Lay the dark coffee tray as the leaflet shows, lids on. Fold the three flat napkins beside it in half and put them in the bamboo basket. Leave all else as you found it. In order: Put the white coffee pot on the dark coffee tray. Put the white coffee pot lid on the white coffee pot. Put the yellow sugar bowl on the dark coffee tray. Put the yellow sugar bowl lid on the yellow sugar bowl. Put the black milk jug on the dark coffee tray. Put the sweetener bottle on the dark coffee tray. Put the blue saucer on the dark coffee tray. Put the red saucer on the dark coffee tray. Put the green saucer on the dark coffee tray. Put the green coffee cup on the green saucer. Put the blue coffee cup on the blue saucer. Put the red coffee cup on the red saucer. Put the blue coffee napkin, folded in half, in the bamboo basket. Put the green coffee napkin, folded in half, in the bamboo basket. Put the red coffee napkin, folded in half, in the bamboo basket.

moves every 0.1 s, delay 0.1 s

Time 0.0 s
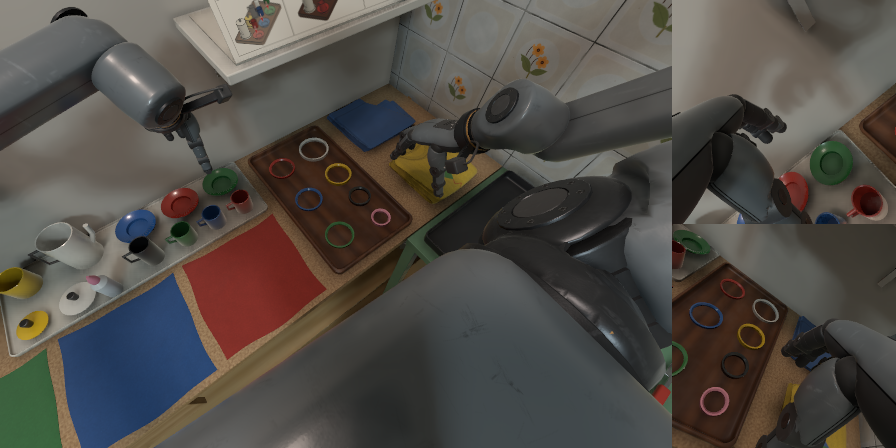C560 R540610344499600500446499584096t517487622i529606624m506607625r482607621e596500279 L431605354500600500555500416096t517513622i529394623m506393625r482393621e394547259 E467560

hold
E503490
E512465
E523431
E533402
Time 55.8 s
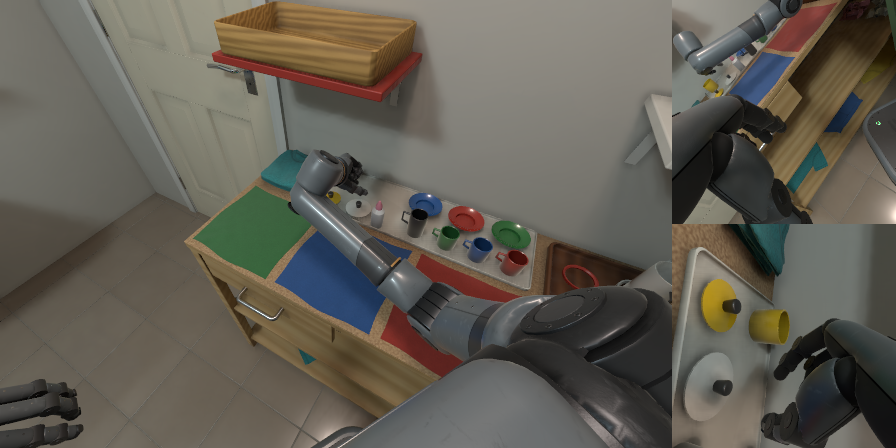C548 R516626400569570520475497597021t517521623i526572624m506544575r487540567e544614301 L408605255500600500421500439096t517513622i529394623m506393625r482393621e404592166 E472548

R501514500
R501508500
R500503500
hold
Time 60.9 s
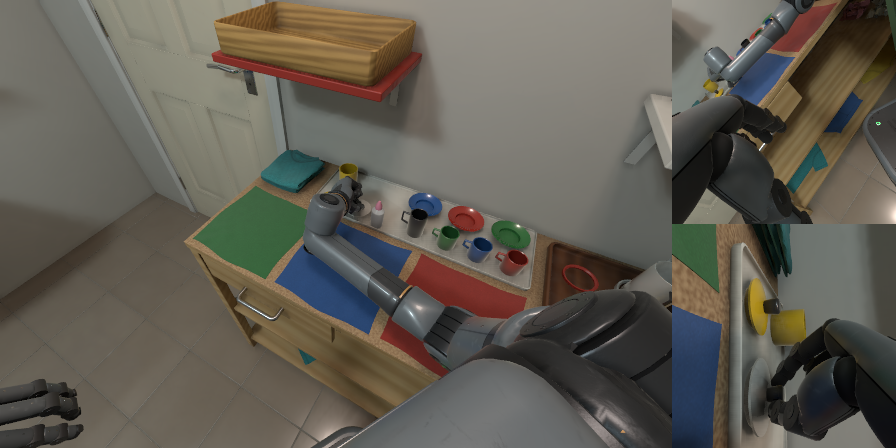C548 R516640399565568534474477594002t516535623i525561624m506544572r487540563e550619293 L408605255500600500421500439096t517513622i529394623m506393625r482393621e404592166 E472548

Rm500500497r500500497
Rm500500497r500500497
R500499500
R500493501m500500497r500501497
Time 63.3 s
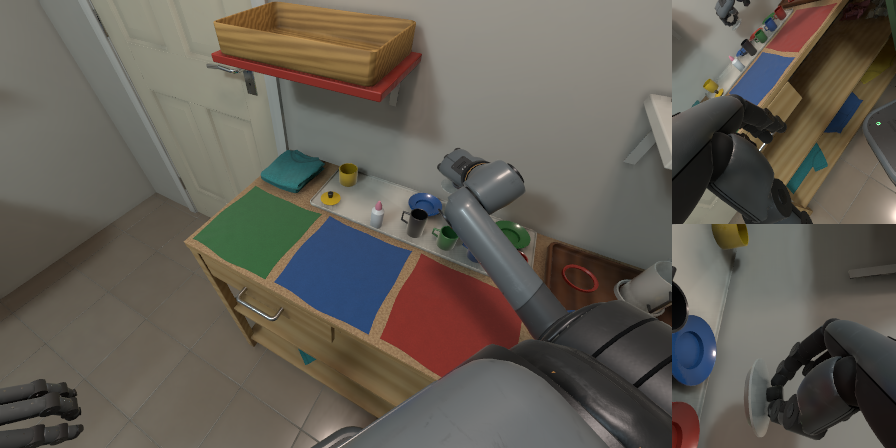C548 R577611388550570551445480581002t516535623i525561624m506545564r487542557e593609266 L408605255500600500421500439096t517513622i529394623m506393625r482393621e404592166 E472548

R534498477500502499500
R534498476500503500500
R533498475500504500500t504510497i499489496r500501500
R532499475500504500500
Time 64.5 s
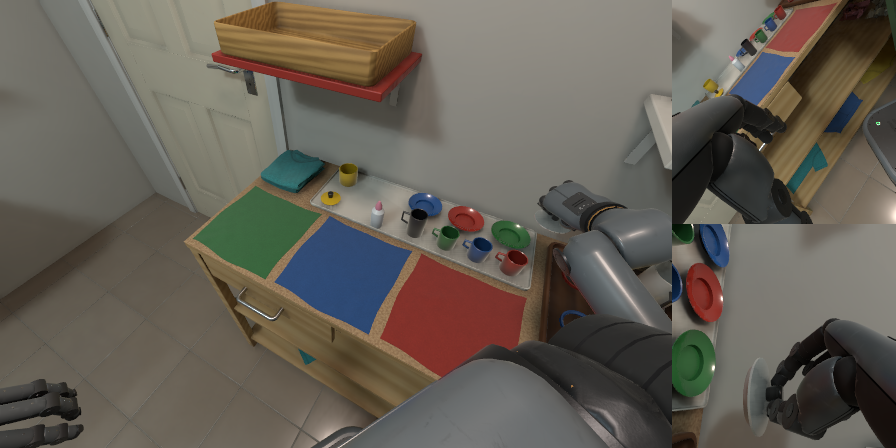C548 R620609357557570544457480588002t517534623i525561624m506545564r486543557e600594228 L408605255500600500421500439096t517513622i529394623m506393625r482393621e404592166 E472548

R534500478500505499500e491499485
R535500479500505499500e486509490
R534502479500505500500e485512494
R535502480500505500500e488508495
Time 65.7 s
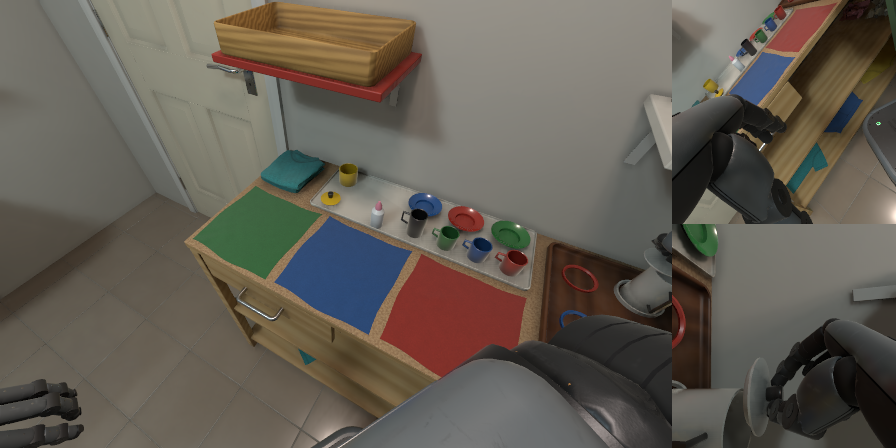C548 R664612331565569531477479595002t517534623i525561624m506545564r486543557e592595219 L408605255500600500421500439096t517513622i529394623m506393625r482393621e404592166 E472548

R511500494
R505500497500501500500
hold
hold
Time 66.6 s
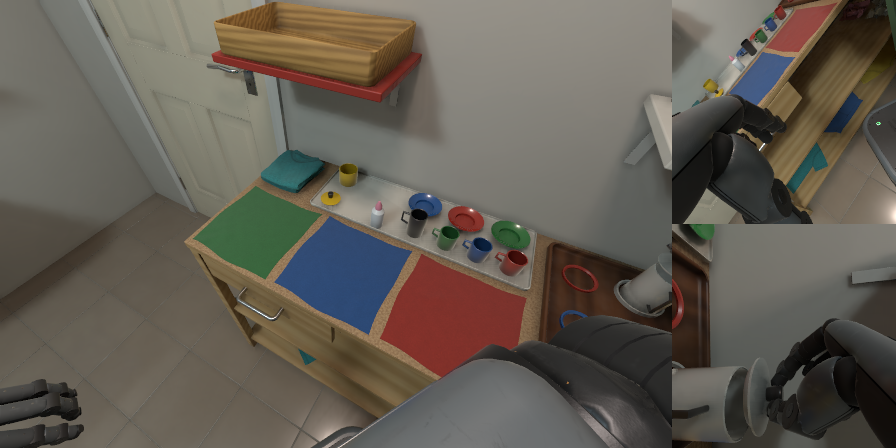C548 R667612329566569530479478595002t517534623i525561624m506545564r486543557e593594219 L408606255500600500421500439096t517513622i529394623m506393625r482393621e404592166 E472548

R503504498501500500500
R502504498
R501504499501500500500
R501505500
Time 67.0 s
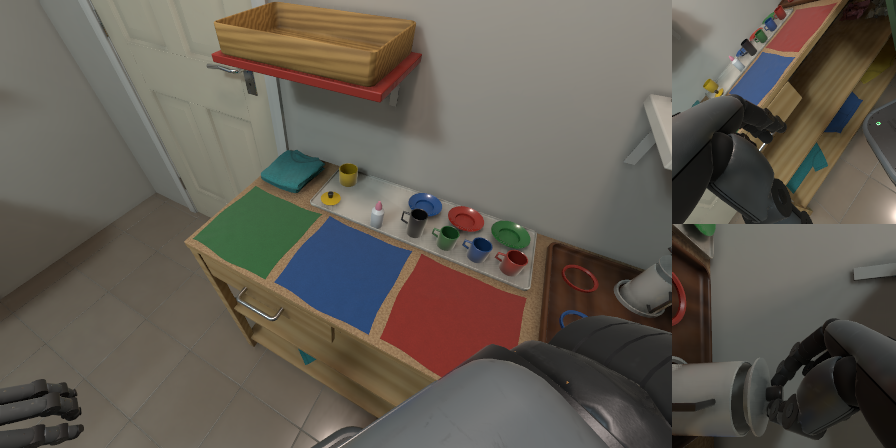C548 R668614328566569531479477595002t517534623i525561624m506545564r486543557e592594218 L408605255500600500421500439096t517513622i529394623m506393625r482393621e404592166 E472548

R500505500
R500505500
R500505500
R500504500
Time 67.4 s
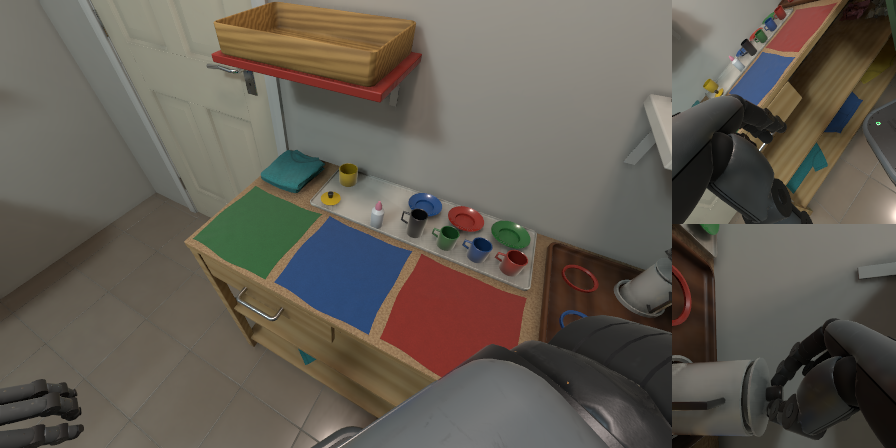C548 R669616328566569531479477595002t517534623i525561624m506545564r486543557e592595218 L408605255500600500421500439096t517513622i529394623m506393625r482393621e404592166 E472548

R500504500
R500503500
R500502500
R500503500
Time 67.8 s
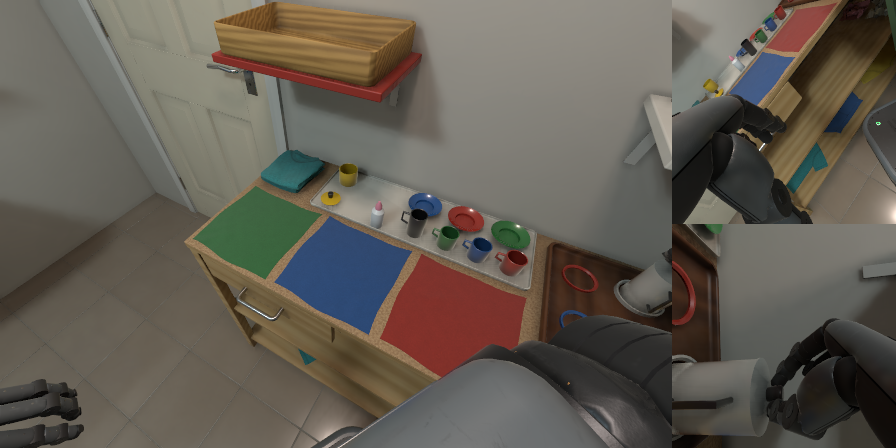C548 R669617328566568532479477595002t517534623i525561624m506545564r486543557e592595219 L408606255500600500421500439096t517513622i529394623m506393625r482393621e404592166 E472548

R500500500
hold
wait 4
Rt500499499i500500499m500498501
Rt498491501i500503500m500500503
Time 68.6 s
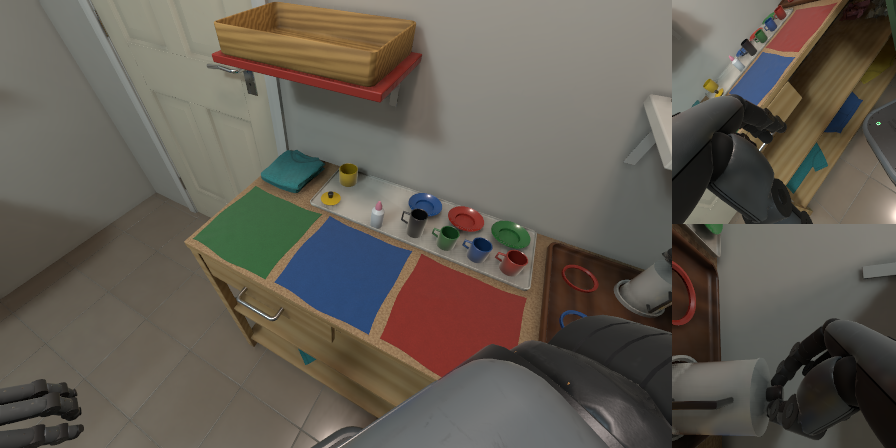C548 R669617328566568531479477595002t517534623i525561624m506545564r486543557e592595219 L408606255500600500421500439096t517513622i529394623m506393625r482393621e404592166 E472548

Rt498489501i500504500m500500503
Rt498489501i500505501m500500503
Rt498489500i500506501m500500503
Rt498489500i500506501m500500503
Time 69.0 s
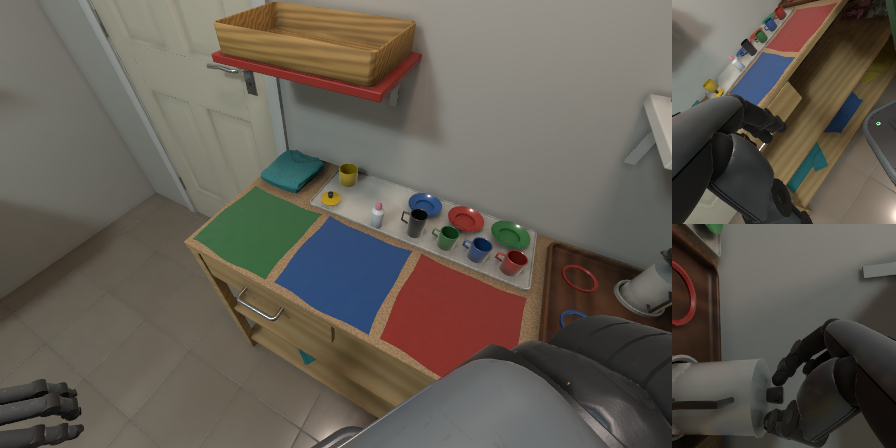C548 R669617328566569531479477595016t515523624i525566624m506544567r486543557e592595219 L408605255500600500421500439096t517513622i529394623m506393625r482393621e404592166 E472548

Rt499489500i501506501m500500503
Rt499489499i501506501m500500503
Rt499491499i501506500m500500503
Ri501505500m500501503
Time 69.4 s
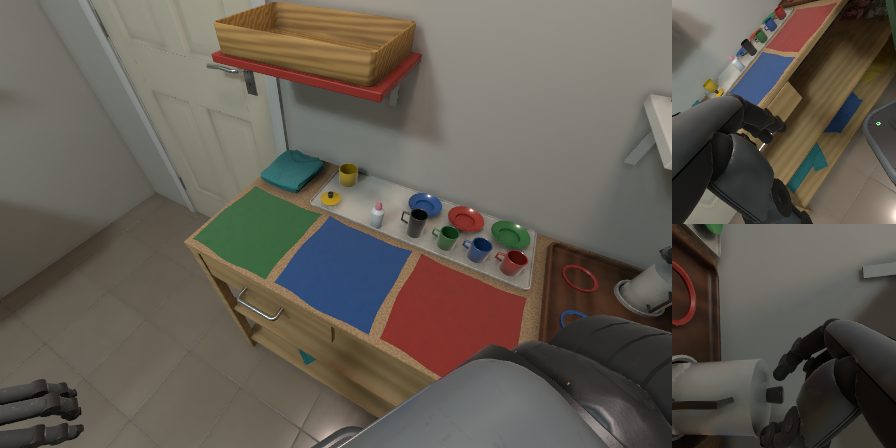C548 R669617328566568531479477595032t513510623i526573626m506544571r486543557e592595219 L408605255500600500421500439096t517513622i529394623m506393625r482393621e404592166 E472548

Rt499496500i500505500m500501503
Ri500506500m500501503
R500499500i501508500m500502505
R500495500i501508500m500502505
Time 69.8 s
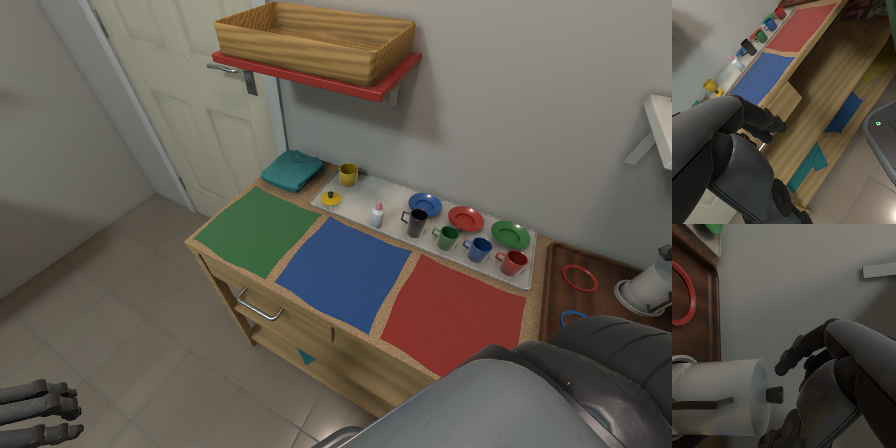C548 R669617328566568531479477595042t512505623i527580626m506545575r486543557e592595219 L408606255500600500421500439096t517513622i529394623m506393625r482393621e404592166 E472548

R498490501i501508499m500502505
R493486503501499500500m500502505
R487485507501498502500m500502505e497506504
R478490514501497504500m500503505e494514510
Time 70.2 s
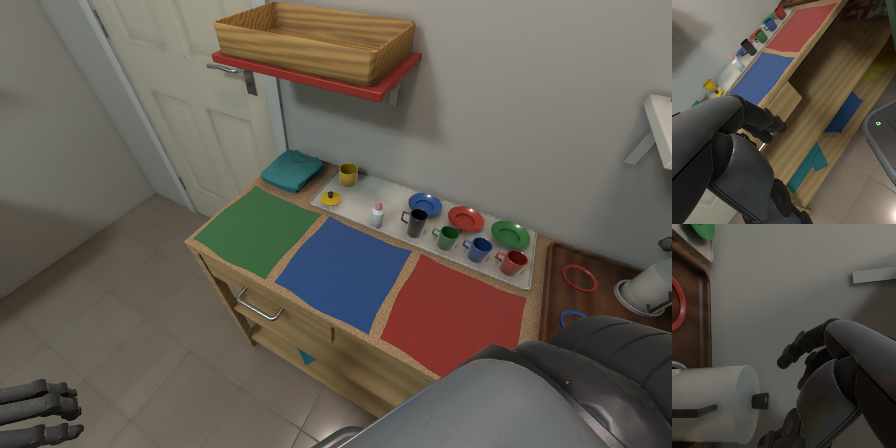C548 R667613329565568533478476595047t512504623i527589625m506548582r486543557e592594218 L408605255500600500421500439096t517513622i529394623m506393625r482393621e404592166 E472548

R470496522502496506500i500501500m500503505e495514511
R467499525502495507500m500503505e497510510
R465499526503494507500m500504505e499508510
R464499526503494507500m500504505
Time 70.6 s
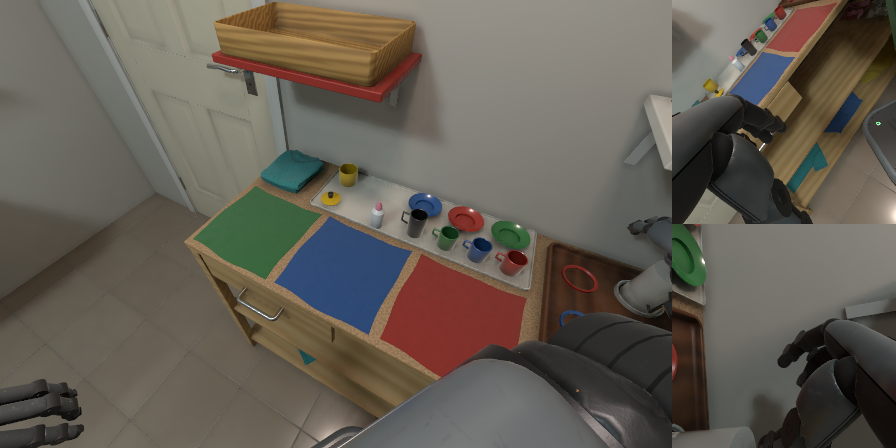C548 R654611338557573538474471592050t512504623i527590625m506551588r486543557e590600222 L408606255500600500421500439096t517513622i529394623m506393625r482393621e404592166 E472548

R464500525502495508500m500504505
R464500525502496507500m500504505
R464501525502497506500m500505505
R464502525502498505500m500505505e495512515
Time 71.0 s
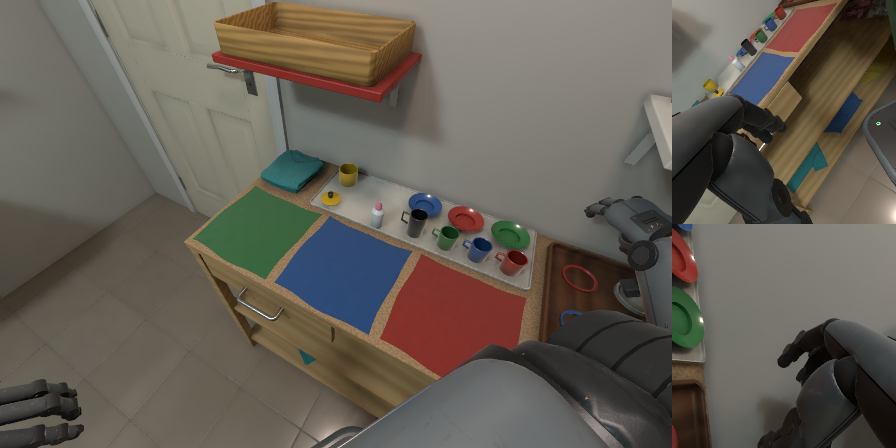C548 R635611351545577545471465589053t512504623i527590625m506557595r486543557e589605229 L408606255500600500421500439096t517513622i529394623m506393625r482393621e404592166 E472548

R463503526501500504500m500505505
R463505525500502502500m500506504
R462506525500503501500m500506504
R461506525500503501500m500506504
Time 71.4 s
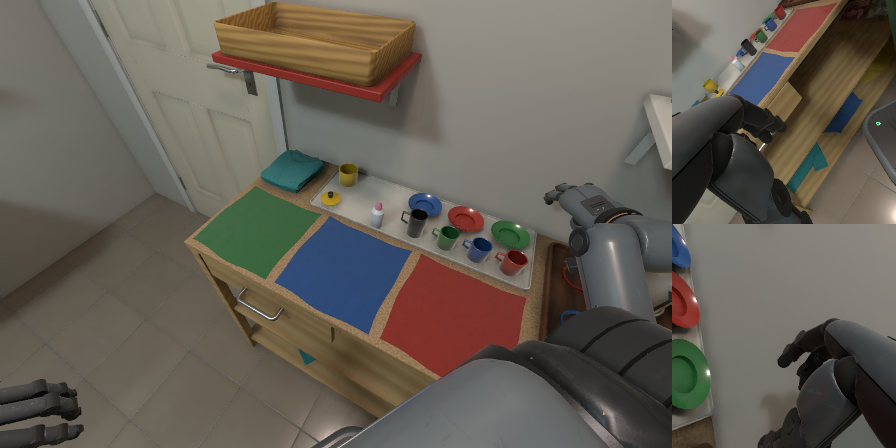C548 R622612360543578545474463589056t512504623i527590625m506563600r486543557e585611236 L408605255500600500421500439096t517513622i529394623m506393625r482393621e404592166 E472548

R462507525499504501500m500506504e477519527
R462507525499505500500m500505503e485513524
R462507525499505500500m500504503e488509522
R462507525500505500500m500503503e490507523
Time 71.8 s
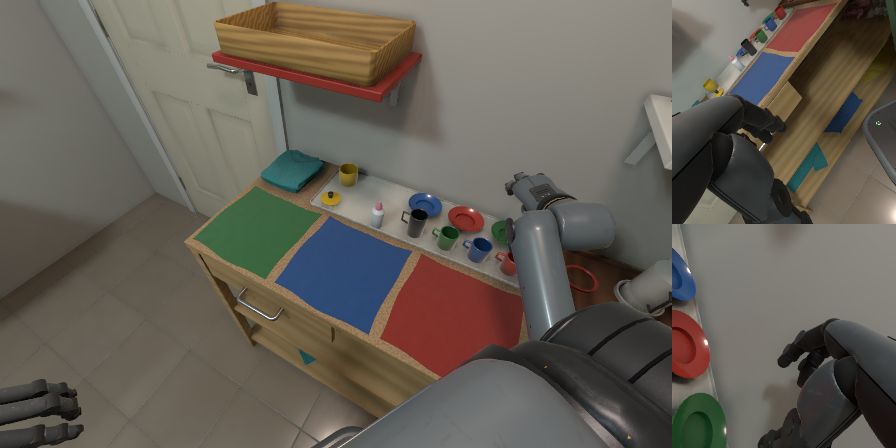C548 R605615371545579541481463591059t512505623i527590625m506570605r486543557e576618247 L408605255500600500421500439096t517513622i529394623m506393625r482393621e404592166 E472548

R463507525500505500500m500502503e489507524
R462507524499505500500m500501503e482508527
R462507524499505499500m500501503e482507528
R461508524497504497500m500502503e483505529
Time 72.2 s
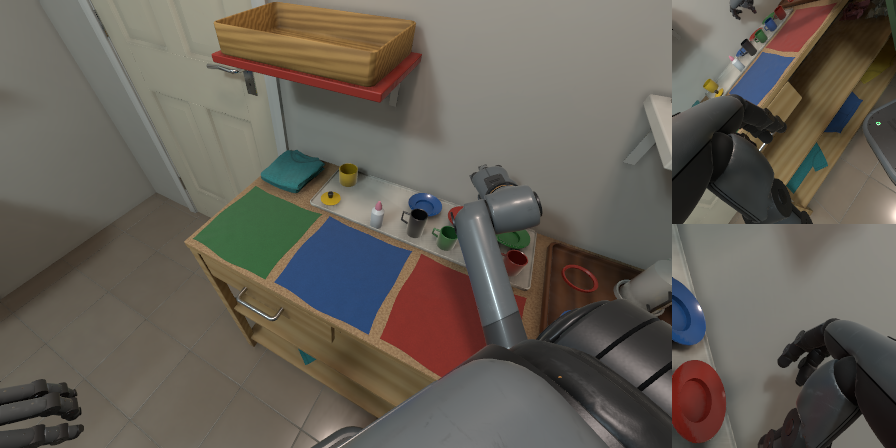C548 R587618383548580537489464593060t512505623i527590625m506573609r486543557e568623261 L408606255500600500421500439096t517513622i529394623m506393625r482393621e404592166 E472548

R461508523495503495500
R463509521492503492500m500502503
R465510518490502489500m500502502
R468509516489501487500m500502502
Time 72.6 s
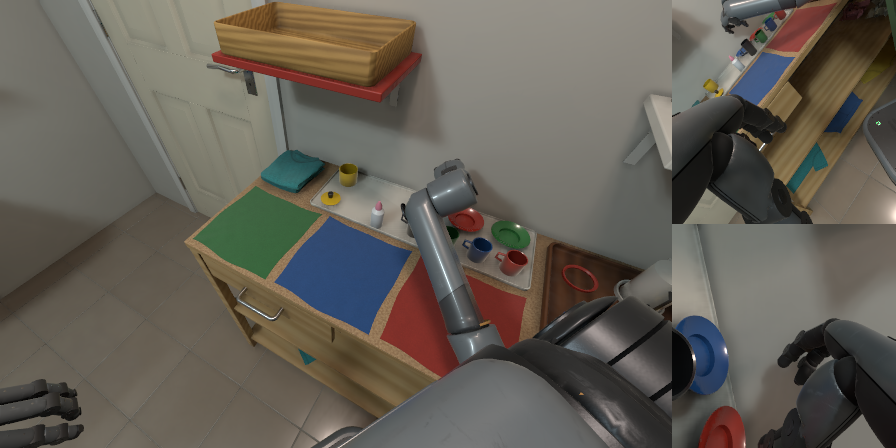C548 R571622391559577525490476596061t512505623i527590625m506575613r486543557e560623274 L408606255500600500421500439096t517513622i529394623m506393625r482393621e404592166 E472548

R470508515489501487500m500502502
R468508517489500488500m500502502
R464508519489498490500m500502502
R462507521492496495500m500502502
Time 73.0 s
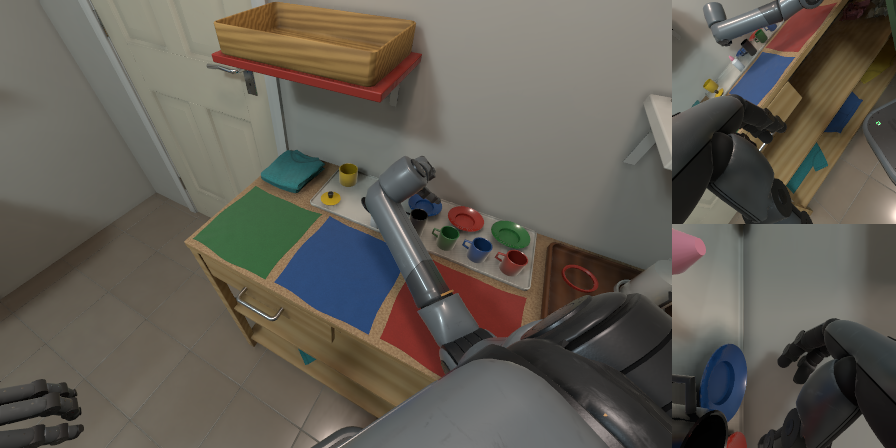C548 R559625397571569514488492599063t512505623i527590625m506577615r486543557e555621285 L408605255500600500421500439096t517513622i529394623m506393625r482393621e404592166 E472548

R463505522495495501500m500502502
R464503523497493505500m500502502
R463502524498491507500m500502502
R463502524499491508500m500502502
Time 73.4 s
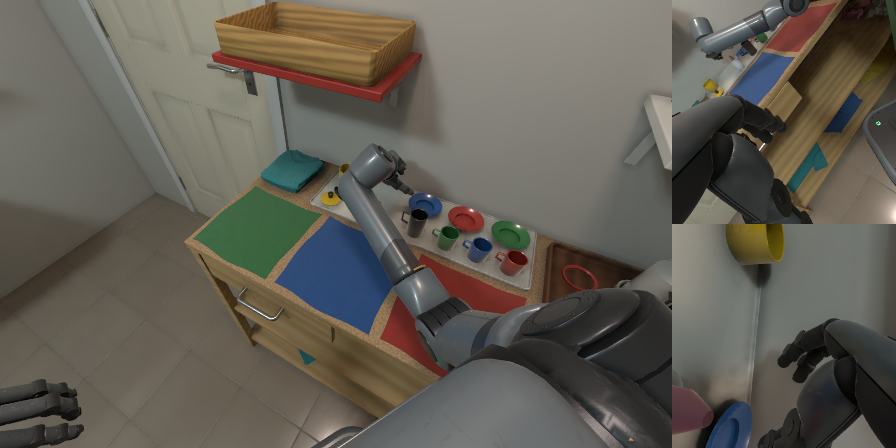C548 R543627407569571515480499598064t512505623i527590625m506580617r486543557e547617296 L408606255500600500421500439096t517513622i529394623m506393625r482393621e404592166 E472548

R464502524499492508500m500502502
R464502525499492509500m500502502
R464502524499491509500m500502502
R466501523499491508500m500502502
